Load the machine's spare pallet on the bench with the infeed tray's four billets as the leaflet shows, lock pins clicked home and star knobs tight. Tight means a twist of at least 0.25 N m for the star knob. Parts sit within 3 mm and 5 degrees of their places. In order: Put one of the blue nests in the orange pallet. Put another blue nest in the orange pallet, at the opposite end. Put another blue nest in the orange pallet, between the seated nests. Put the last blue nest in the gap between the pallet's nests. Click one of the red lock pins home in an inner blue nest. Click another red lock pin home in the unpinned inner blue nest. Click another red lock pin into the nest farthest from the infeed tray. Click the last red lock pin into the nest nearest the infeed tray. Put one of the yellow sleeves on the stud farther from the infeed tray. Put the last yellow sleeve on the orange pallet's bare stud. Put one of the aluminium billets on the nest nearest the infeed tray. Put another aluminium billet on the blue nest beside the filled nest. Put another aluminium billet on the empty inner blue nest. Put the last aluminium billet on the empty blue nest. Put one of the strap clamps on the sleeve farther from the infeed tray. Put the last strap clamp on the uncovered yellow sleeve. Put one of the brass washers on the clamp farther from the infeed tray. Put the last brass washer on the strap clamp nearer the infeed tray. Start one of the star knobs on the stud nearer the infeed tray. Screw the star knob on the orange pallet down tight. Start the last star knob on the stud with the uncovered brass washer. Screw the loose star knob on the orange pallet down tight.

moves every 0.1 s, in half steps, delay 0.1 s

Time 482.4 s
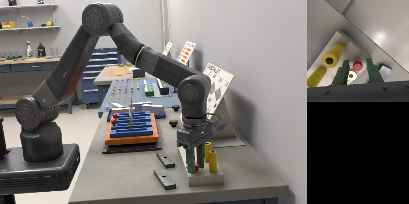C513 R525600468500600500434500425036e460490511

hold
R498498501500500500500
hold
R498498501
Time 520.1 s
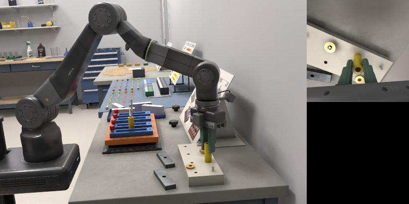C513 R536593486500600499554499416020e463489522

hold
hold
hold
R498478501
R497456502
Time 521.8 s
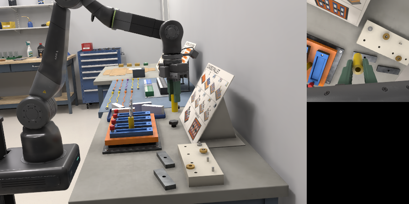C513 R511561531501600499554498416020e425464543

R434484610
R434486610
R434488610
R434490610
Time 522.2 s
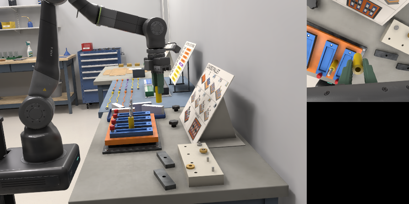C513 R497558555501600498554498416020e412461547

R434492610
R435494611
R435498611
R436504609
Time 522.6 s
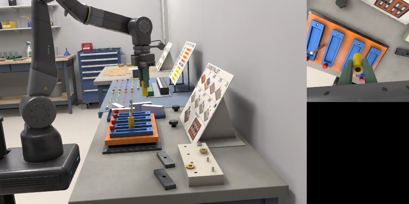C513 R484556578501600498554498416020e404460550

R439510602
R446514594
R459520570
R475522545
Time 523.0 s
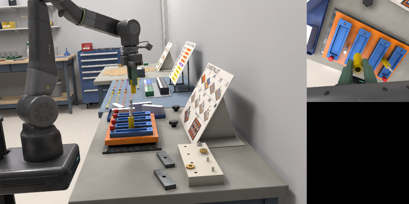C513 R472559599501600498555498416020e402460554

R489514520
R497504506
hold
hold
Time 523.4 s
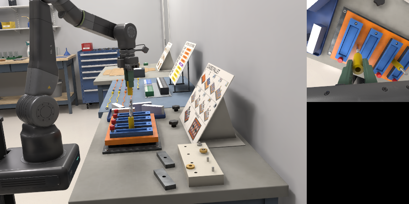C513 R469561603500600499554499416020e403460555

hold
hold
R501500497
hold
R500500496
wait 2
R500510500
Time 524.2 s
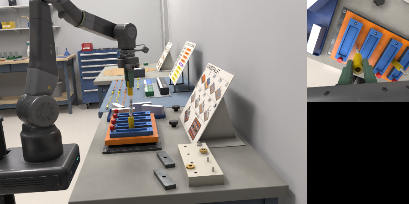C513 R470561603500600499555499416020e403460555

R500522500
R499524498
R499522498
R499524498
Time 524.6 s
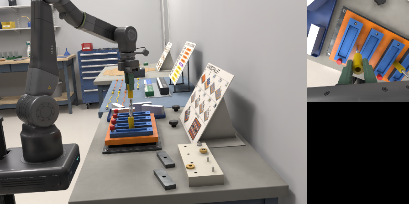C513 R470566603500600499554499416020e405461557

R500530500
R499540498
R499548498
R499554498
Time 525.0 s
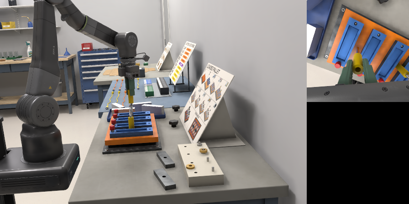C513 R470573603500600499555499416020e408462561

R499556498
R499554498
R499548498
R499538498
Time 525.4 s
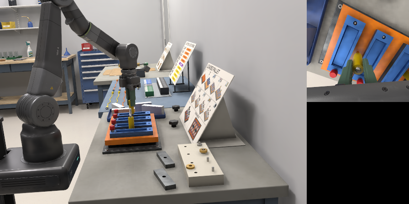C513 R470585603500600499554499416020e413464566

R499526498
R499512498
hold
hold
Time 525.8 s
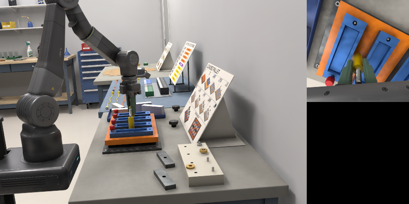C513 R470590603500600499555499416020e415465568

R499500498500500500524
hold
hold
hold
hold
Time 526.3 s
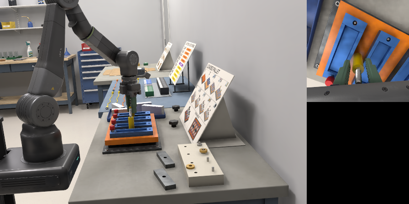C513 R470590603500600499554499416044e415465568

hold
R499488498
R499468498
R499444503
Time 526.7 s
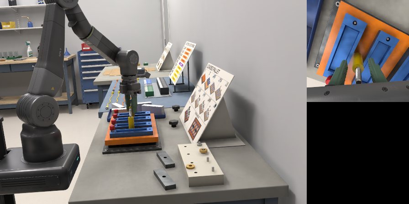C513 R470587603500600499554499416044e414465567

R501422509
R501416522
R501422541
R502442563
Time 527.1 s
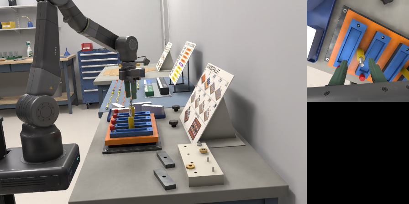C513 R470571608500600499554499416044e408462562

R502462584500500500500
R505486601500506500500
R505504608502516499500
R504520611502524499500
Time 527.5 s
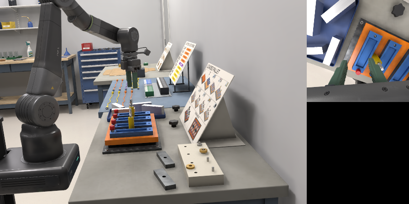C513 R471567629501600499550499413044e411466572

R505530608503530501500
R506544605503532501500
R505554601503530501500
R504560590502526499500
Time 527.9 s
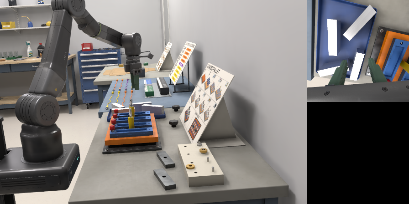C513 R472575652500600499530499405044e418475590

R503560577502522499500
R501552562503516498500
R501540541
R500524521
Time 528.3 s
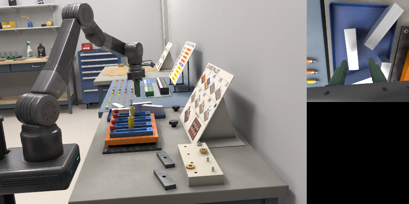C513 R473587666501600500518499402044e421484602

R500508507
hold
R499498498
hold
R499508498501502502500
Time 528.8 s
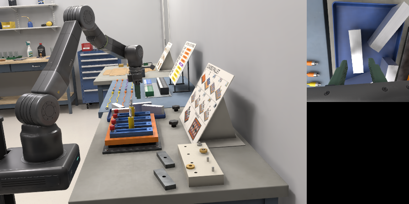C513 R473588667501600500519500402044e422485603

R500522500499502503500
R500534500
R498538501
R497536499
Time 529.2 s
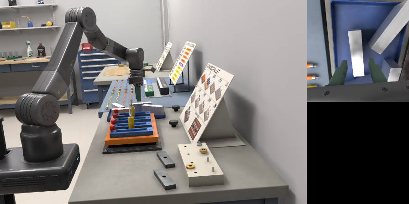C513 R473593667500600500518500402044e423488606

R499528498
R499522498
R499518498
R499512498
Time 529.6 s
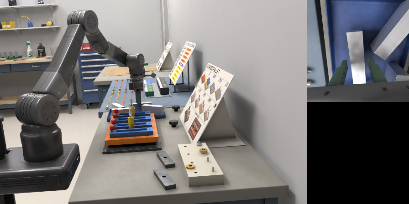C513 R473600668500600500518500402044e424490608

R499504498
hold
hold
R499498498500500500472
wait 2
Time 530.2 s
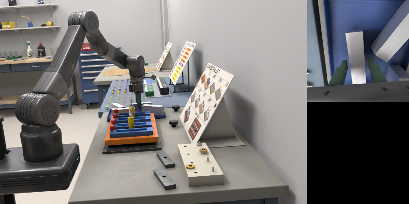C513 R473601668500600500518500402044e424491608

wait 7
R499496498
hold
hold
R499478498
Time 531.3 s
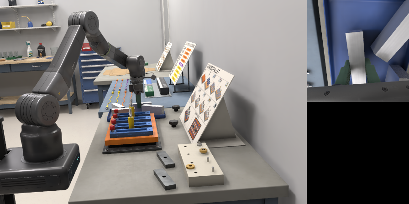C513 R473601668500600500518500402028e424491608

R498456497
R498426492
R496408486
R496402470500502500500
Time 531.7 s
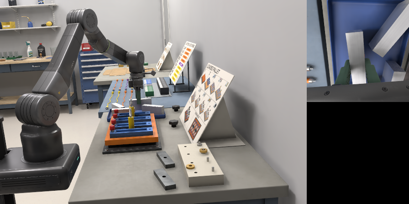C513 R473591667499600500518500402028e422485603

R494412450
R490430427500504500500
R488448408500506500500
R487470394500508500500
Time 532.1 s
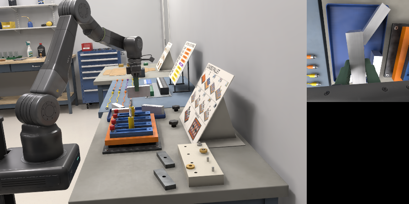C513 R472574655499600500515500401028e417474589

R487486385500510500500
R485502382500510500500
R486512383500508500500
R487522394499506498500
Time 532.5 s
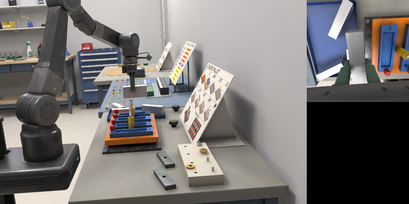C513 R469573631499600501509501400028e412466573

R489530409499506498500
R491530436
R495524459
R497512479
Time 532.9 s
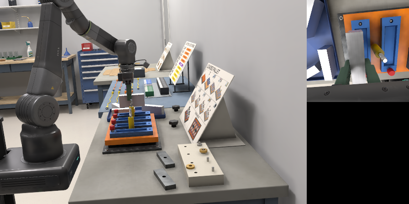C513 R467580614500600500505500400028e411464567

hold
hold
hold
R500506500
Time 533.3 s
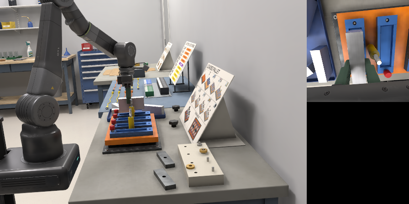C513 R466581613500600500505500400028e411464567

R500518500
R499522498
R499518498
R499516498
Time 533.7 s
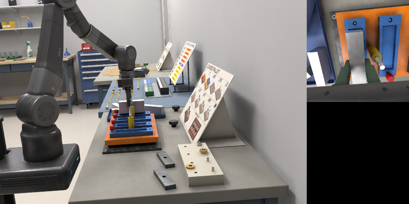C513 R467586613500600500506500400028e413465570

R499514498
R499508498
hold
hold
